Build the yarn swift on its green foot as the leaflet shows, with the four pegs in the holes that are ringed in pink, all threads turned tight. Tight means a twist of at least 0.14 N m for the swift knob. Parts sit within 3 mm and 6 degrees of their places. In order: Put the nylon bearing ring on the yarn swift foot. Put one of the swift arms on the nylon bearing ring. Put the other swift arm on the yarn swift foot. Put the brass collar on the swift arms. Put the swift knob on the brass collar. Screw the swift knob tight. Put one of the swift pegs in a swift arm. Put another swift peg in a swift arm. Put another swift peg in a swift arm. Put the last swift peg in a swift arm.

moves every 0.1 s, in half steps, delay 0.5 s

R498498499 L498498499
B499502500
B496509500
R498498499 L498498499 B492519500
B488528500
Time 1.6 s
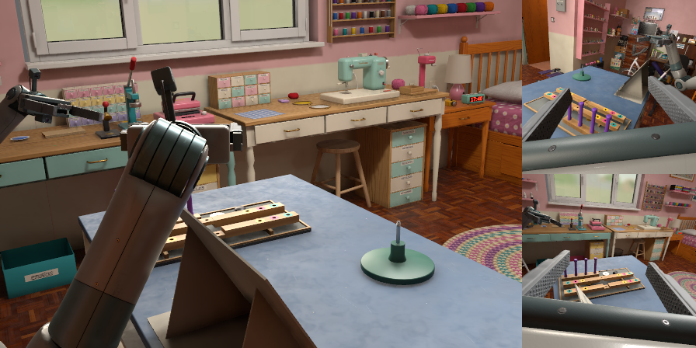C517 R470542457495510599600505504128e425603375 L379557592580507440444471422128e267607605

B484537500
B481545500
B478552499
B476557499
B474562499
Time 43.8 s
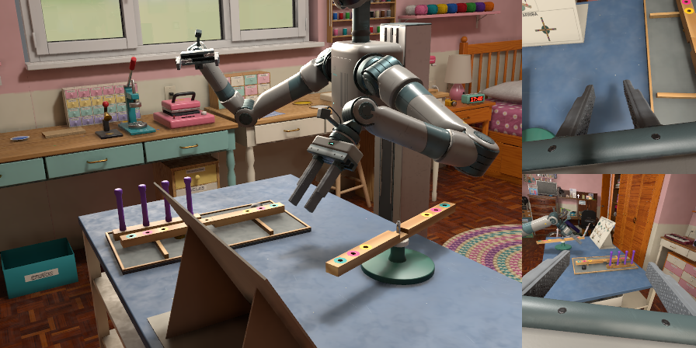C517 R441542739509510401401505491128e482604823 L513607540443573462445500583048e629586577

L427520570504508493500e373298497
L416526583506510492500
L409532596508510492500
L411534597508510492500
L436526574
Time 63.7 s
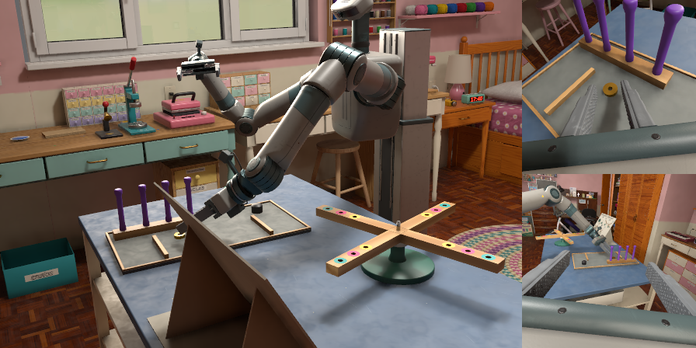C517 R441554739509510401401505491128e482617823 L447625559423557528535501594040e551533582

hold
hold
L493506506
L484514510502498500500
L474520513
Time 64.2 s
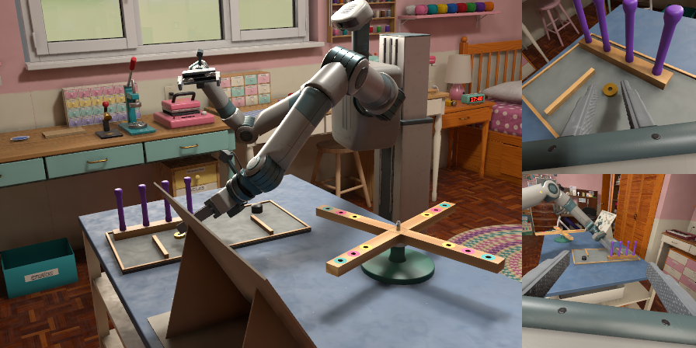C517 R441562739509510401401505491128e482623823 L447625559423557528535501594040e551535584

L472522513
L476518512
L482512511
hold
L497500503
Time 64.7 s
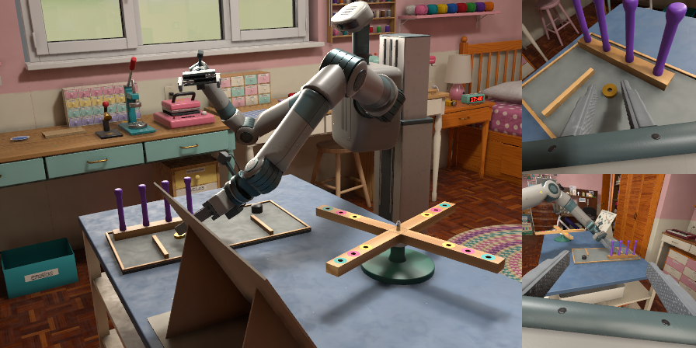C517 R441562739509510401401505491128e482623823 L444627560423557529535500594040e549537584

hold
L502498501500500500460
hold
hold
hold
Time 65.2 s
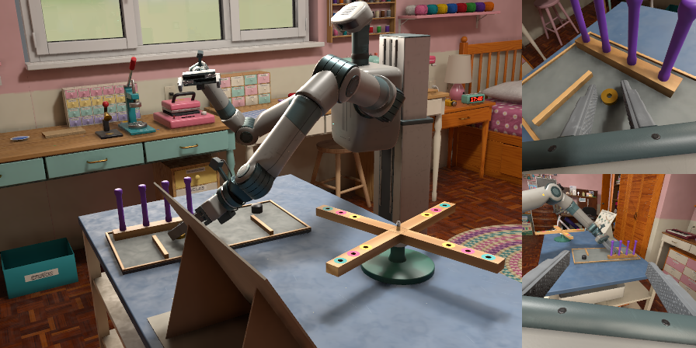C517 R441562739509510401401505491128e482623823 L440630561423557528534500594040e546540585

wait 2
L512470491498496500500
L527446477498490500500
L556430451500476500500e560440493
L581434430500464500500e583436487
L601444412500456500500e603438484
L612454407500452500500e615448481
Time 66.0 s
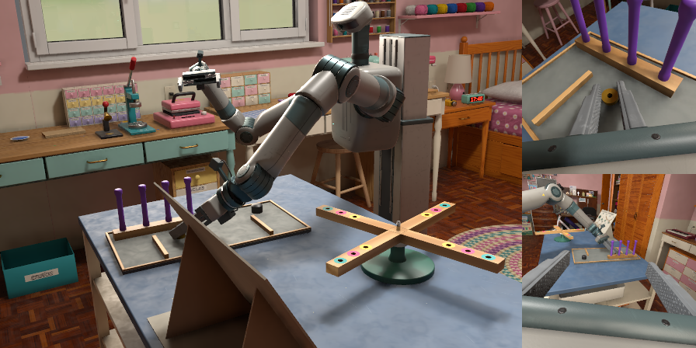C517 R441562739509510401401505491128e482623823 L441630561423557528534500594027e547539585

L617458408500450500500e620456484
L622460411500450500500e625464487
L625462414500450500500e629472490
L626464420500450500500
L620470430500454498500
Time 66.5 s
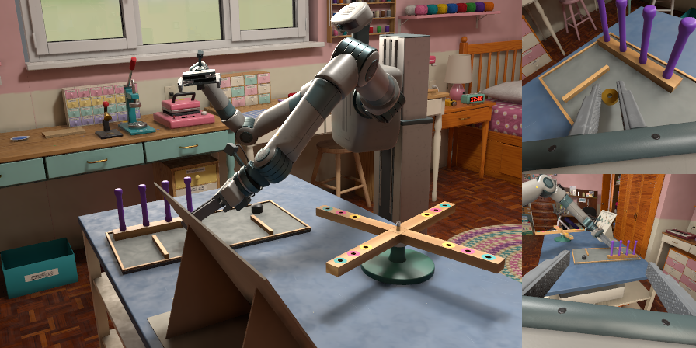C517 R441562739510510401401505491128e482623823 L454618549419557512514500599027e565526582

L611474441500458498500
L603478449500462498500
L598480454500462500500
L597480459500464500500e607540497
L601480460500462500500e590526506
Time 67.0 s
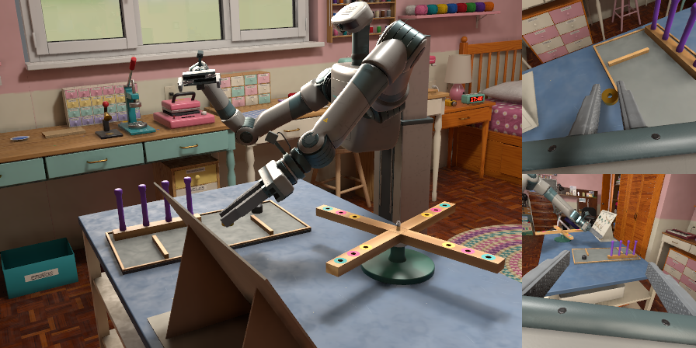C517 R441562739510510401401505491128e482624823 L478611530419557483479500598027e594522579

L614478454500458500500e584510516
L630476452500452500500e586506521
L645476453500450500500e587504527
L652478455500448498500
L655480460500448498500
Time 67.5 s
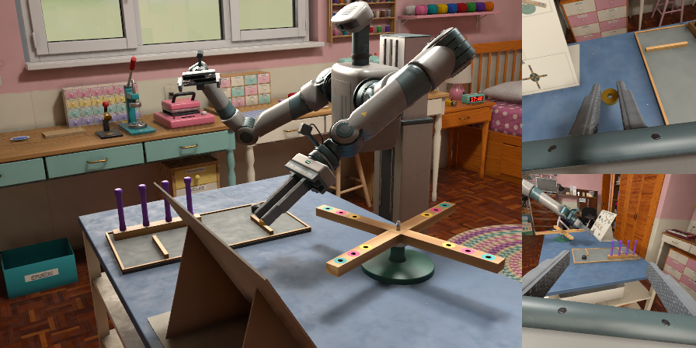C517 R441562739510510401401505491128e482624823 L499607520427557462454500589027e619529578

L656484466500446498500
L658486472500446498500e561484538
L661490475500446498500
L664494481500448498500
L645498486498454500500
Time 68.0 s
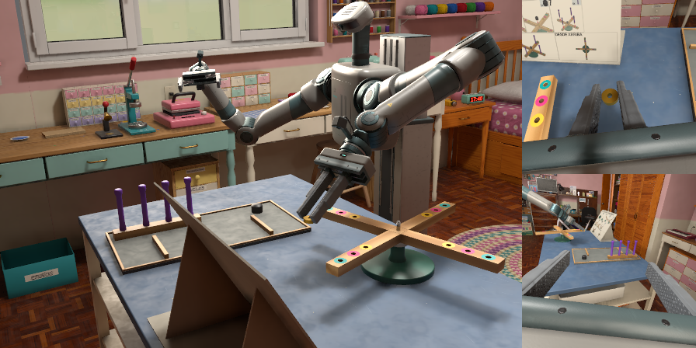C517 R441562739510510401401505491128e482624823 L526604511443557441428499569027e636529584

L599496493498468500500
hold
L516496500
hold
hold
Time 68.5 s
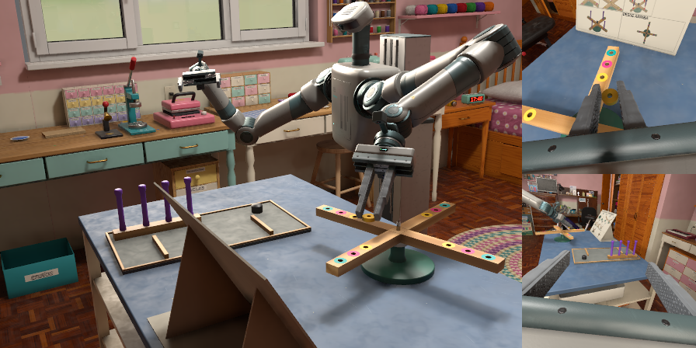C517 R441562739510510401401505491128e482623823 L558602506468558425408500539027e648525592

L505498513
L510500524
L511500526
L507500519
L504504509
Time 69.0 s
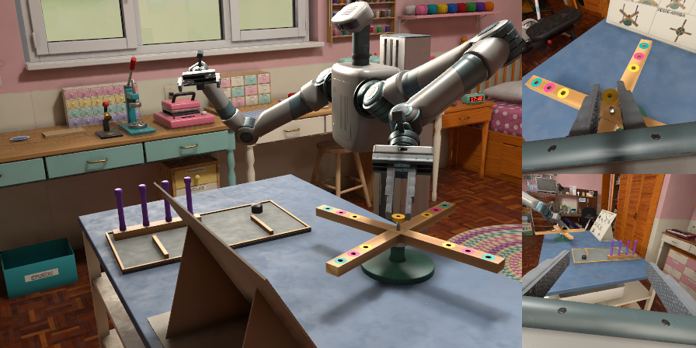C517 R441562739509510401401506491128e482623823 L567602505476557422404500529027e650524593

L501508504
L500512502
L500510502e500514492
L502506501e500512494
Le501508496
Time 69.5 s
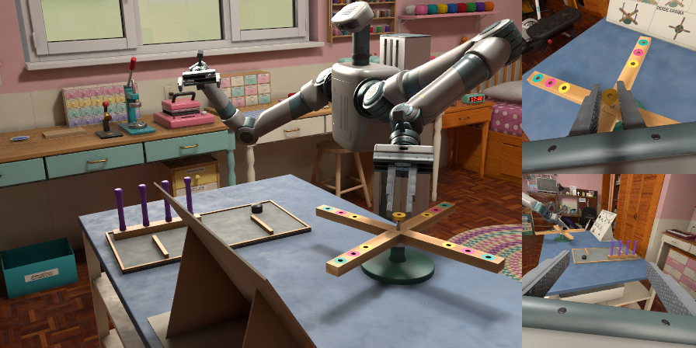C517 R441562739509510401401505491128e482623823 L568603508476557421404500529027e651524594

hold
L501498504
hold
hold
hold
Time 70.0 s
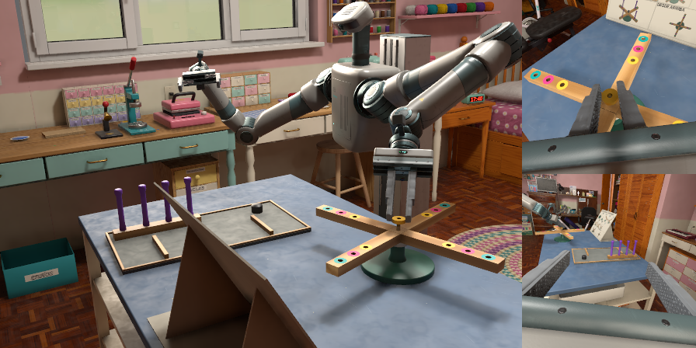C517 R441562739509510401401505491128e482623823 L568605508476557421404500529027e652526594

L500508502
L500518502
hold
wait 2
L503498503
hold
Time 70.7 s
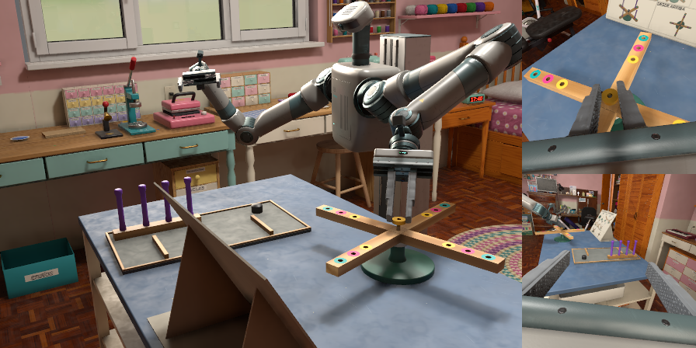C517 R441562739509510401401505491128e482623823 L568606508476557422404500529027e652527593

hold
L502502501
L502506501
hold
L500504502500500500513
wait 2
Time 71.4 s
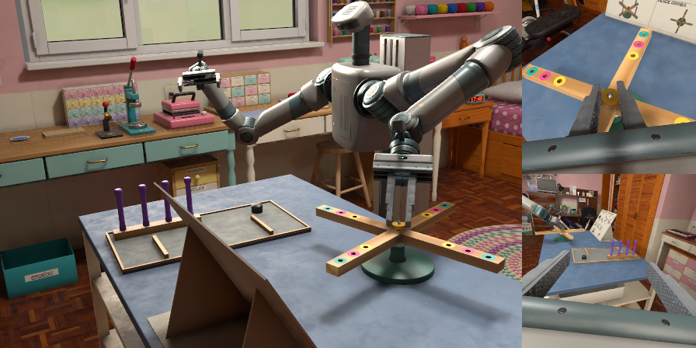C517 R441562739509510401401505491128e482623823 L568608508476557421404500529027e652528592

hold
L502496501
hold
hold
L505474519
